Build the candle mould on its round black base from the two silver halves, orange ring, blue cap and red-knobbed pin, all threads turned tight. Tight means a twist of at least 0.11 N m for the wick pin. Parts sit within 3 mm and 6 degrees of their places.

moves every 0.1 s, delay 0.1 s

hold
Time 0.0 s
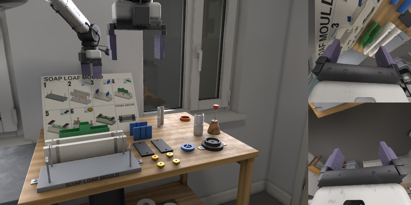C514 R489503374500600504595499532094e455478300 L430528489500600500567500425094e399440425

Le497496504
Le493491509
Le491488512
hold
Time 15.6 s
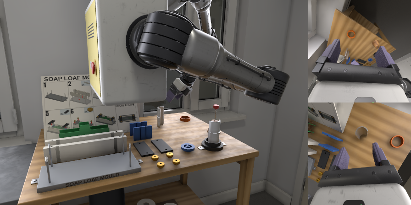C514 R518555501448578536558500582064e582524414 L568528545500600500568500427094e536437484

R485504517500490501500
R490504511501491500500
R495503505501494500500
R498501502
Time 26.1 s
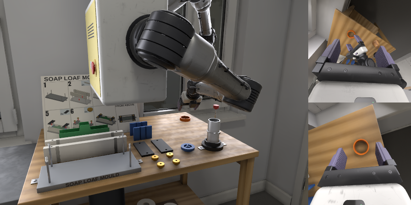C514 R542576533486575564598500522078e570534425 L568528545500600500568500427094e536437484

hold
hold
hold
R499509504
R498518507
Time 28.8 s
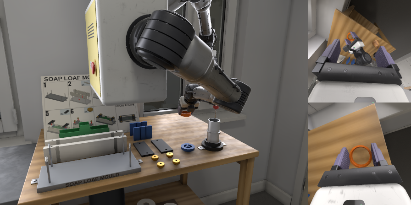C514 R541580537486575564598500521057e566536428 L568528545500600500568500427094e536437484

R507466463500500500500e531485470
R508472458e530487466
R508476455
R509481453
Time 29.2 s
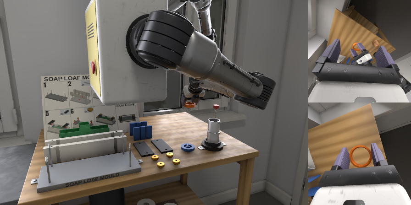C514 R544565522487575564598499521057e579529415 L568528545500600500568500427094e536437484

R509483452
R509486451
R509488450
R510491450e515492452
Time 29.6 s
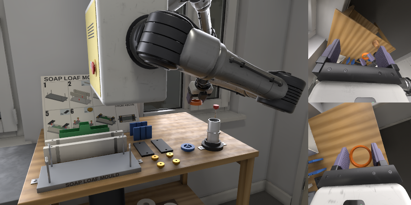C514 R549557498487575564598499521057e590527392 L568528545500600500568500427094e536437484

R510493450e512491451
R510495449e508493449
R510497449e504495448
R509501452e501496449
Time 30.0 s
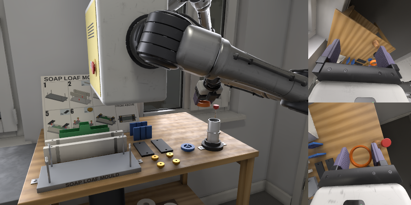C514 R553553477487575564598499521057e593523370 L568528545500600500568500427094e536437484

R508504457e498496453
R506507465
R505509472
R504511482
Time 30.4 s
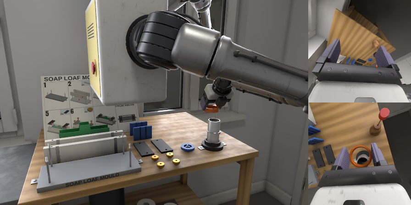C514 R556555461486575564598500521057e592523355 L568528545500600500568500427094e536437484

R502512489
hold
R500502499
hold
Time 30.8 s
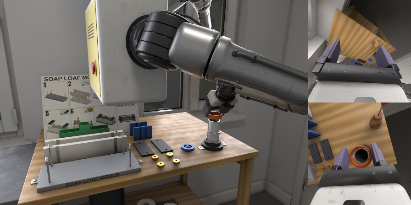C514 R557559455486575564598500521057e590524349 L568528545500600500568500427094e536437484

hold
R500502500499500500500
R500504500
R500505501499500501500
R500505500499500501500
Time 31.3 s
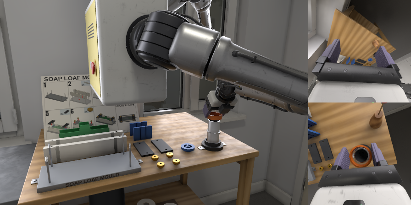C514 R557560455486576563598500521057e590525349 L568528545500600500568500427094e536437484

R500506500
R500506500
R500506500
R501505500
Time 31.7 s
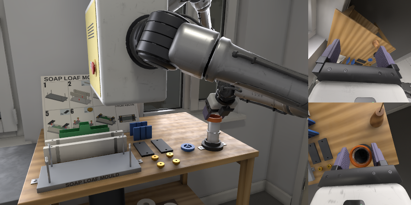C514 R557563455485576563598501521057e590526349 L568528545500600500568500427094e536437484

R501505500
R500505500
R499506500
R500506500
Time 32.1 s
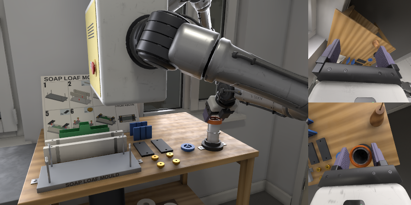C514 R557565455486576563598501521057e589527349 L568528545500600500568500427094e536437484

R500506500
R500505500
R500505500
R500505500
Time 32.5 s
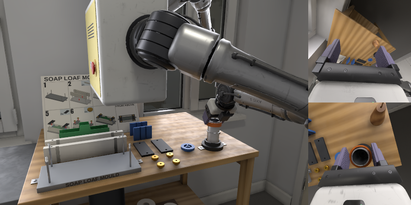C514 R557567455485576563598501521057e589529349 L568528545500600500568500427094e536437484

R500506500
R500506500
R500505500e500499501
R500505500
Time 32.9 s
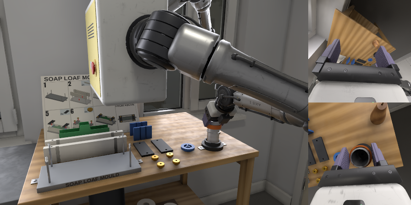C514 R557570455485576563598501521057e588530348 L568528545500600500568500427094e536437484

R500505500
R499506500
R500506500
R501505500
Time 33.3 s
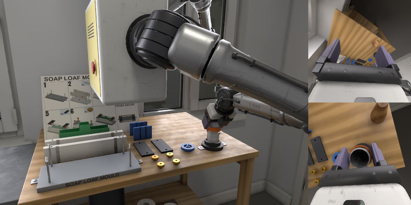C514 R557572455485576563598501521057e588531349 L568528545500600500568500427094e536437484

R500504500
hold
hold
R500500500500500500500
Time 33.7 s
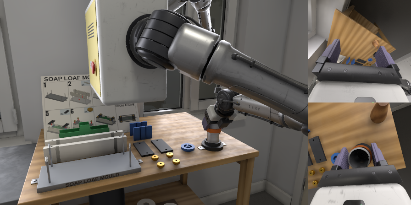C514 R557573455486576563598501521057e587531348 L568528545500600500568500427094e536437484

hold
hold
hold
R500500500500500500515
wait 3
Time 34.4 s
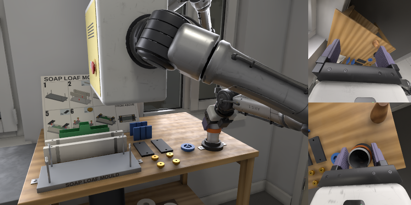C514 R557573455486576563598500521057e587531348 L568528545500600500568500427094e536437484

hold
hold
hold
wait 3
R501488494499500500500
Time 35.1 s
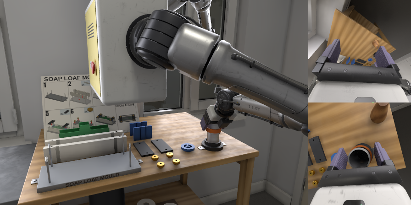C514 R557573455486576563598501521072e587531348 L568528545500600500568500427094e536437484

R503475487
R503465482499498500500
R499462479499496500500
R484473477498492500500e503476485
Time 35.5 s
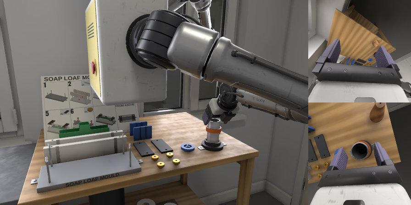C514 R558564451485577562597501522072e589525344 L568528545500600500568500427094e536437484

R468490477498488499500e501488492
R460509482498488499500
R461522489498489499500
R466528496498491499500
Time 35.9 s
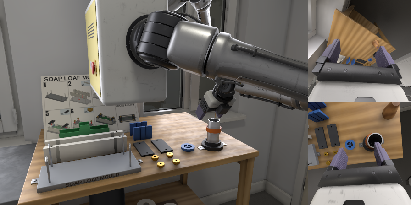C514 R544560441476579557592500538072e589523341 L568528545500600500568500427094e536437484

R474529500498493499500
R482527503499495499500
R488524504499496499500e497514511
R493519504499496500500
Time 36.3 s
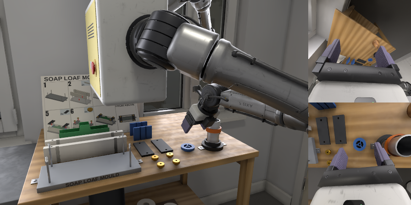C514 R534572441472581552588500547072e587532346 L568528545500600500568500427094e536437484

R496514504
R498508502500499500500
hold
hold
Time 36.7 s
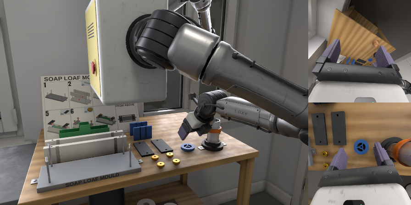C514 R532577442471581551587500550072e586534348 L568528545500600500568500427094e536437484

hold
hold
R498511505
R496523509
R494526510
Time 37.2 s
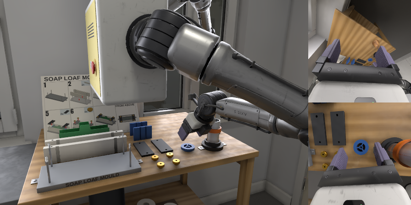C514 R532579443471581551587500550072e586535349 L568528545500600500568500427094e536437484

R495523508
R496518506
R497513504e498506506
R498507503
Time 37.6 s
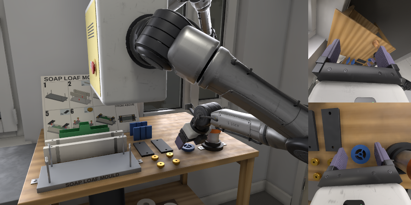C514 R530589447471581551587500550072e582542352 L568528545500600500568500427094e536437484

hold
hold
R501500499500500500471
hold
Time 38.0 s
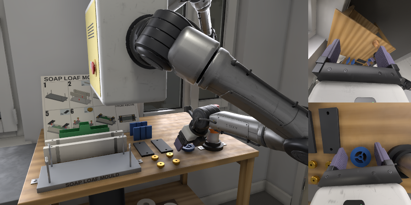C514 R530590448471581551587500550072e583543353 L568528545500600500568500427094e536437484

hold
hold
hold
hold
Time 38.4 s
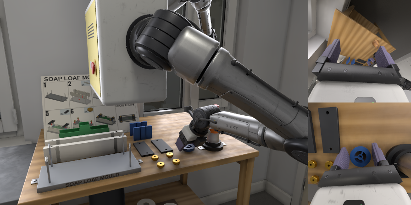C514 R530591448471581551587500550056e583543353 L568528545500600500568500427094e536437484

hold
hold
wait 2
R500485500500501500500
R501469501500503500500
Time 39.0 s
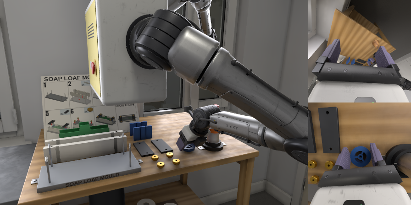C514 R530590447471581551587500550053e583543353 L568528545500600500568500427094e536437484

R504455502500505500500
R507448503500507500500e513478506
R513446504500509500500e515472507
R519448506500510500500e515470507
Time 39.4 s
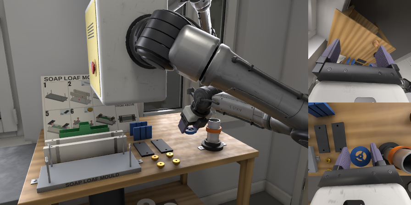C514 R533567449477581554592500540053e588533355 L568528545500600500568500427094e536437484

R526452508500511500500e513470504
R533459510500513500500e511471501
R540474512500516500500
R542492513500517500500
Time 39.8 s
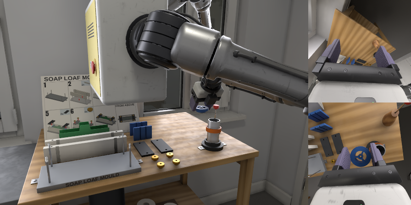C514 R545551452486581557597500524053e592523356 L568528545500600500568500427094e536437484

R533510510500516500500
R522522506500513500500
R510524502501509500500
R504519501501505499500
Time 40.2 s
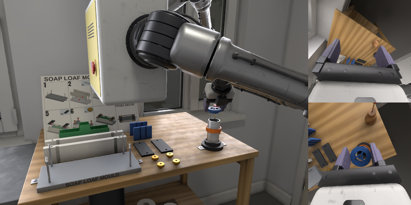C514 R557557456498581559600500502053e591527354 L568528545500600500568500427094e536437484

R501511500500503499500
hold
hold
hold
R500501500
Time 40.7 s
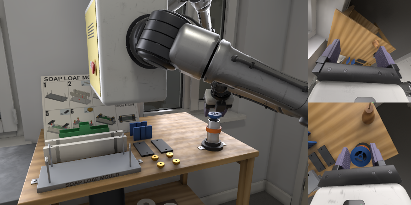C514 R558559455501581559600500499053e590529354 L568528545500600500568500427094e536437484

R500503500
R500505500
R500505500e500499500
R500505500
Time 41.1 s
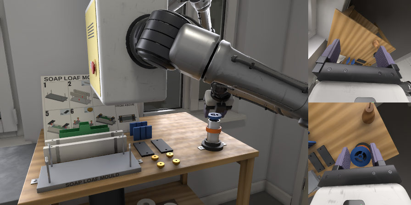C514 R558561456501581559600500500053e589530353 L568528545500600500568500427094e536437484

R501505500
R500506500
R500506500
R500504500
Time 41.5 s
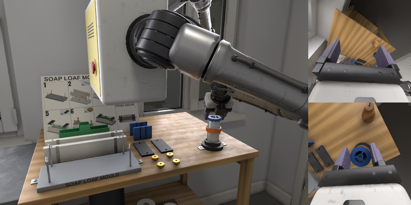C514 R558563456501581559600500500053e589530353 L568528545500600500568500427094e536437484

R500502500
hold
hold
R500500500
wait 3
R500500500500500500515
hold
hold
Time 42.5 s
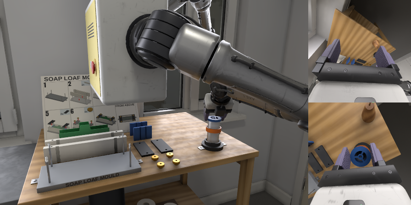C514 R558564456501581559600500500053e589531353 L568528545500600500568500427094e536437484

hold
hold
hold
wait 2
R500489495499499500500
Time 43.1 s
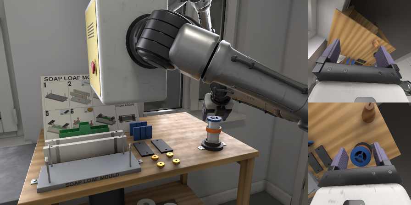C514 R558564456501581559600500500068e589531353 L568528545500600500568500427094e536437484

R500478491498497500478
R502478495494493500500
R503484504490489499500
R504487515489487499500
